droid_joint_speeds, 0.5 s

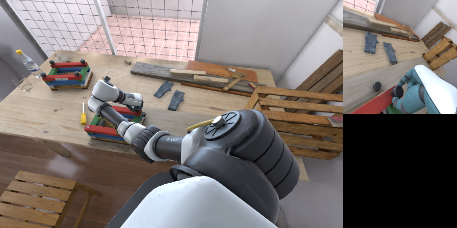R joints 35 -1 57 -35 -107 111, 499 -327 158, 1 0 -100, -44 -90 0, 13, tips 14 27 124, 16 66 125, 7 45 63, -10 42 56, -22 42 51. Torso joints 450. Base. Head -51 54. Camera 40 -60 793, 37 -45 -81, -77 -64 0

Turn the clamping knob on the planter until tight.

[-0.03, 0.00, 0.05, -0.02, 0.04, -0.08, 0.86, -0.008, -0.041, 0.012, -0.006, 0.041, 0.012, 0.000, 0.000, 0.000, 0.000, 0.000, 0.000, 0.000, 0.000, 0.000, 0.000, 0.000, 0.000, 0.000, 0.00, 0.00]
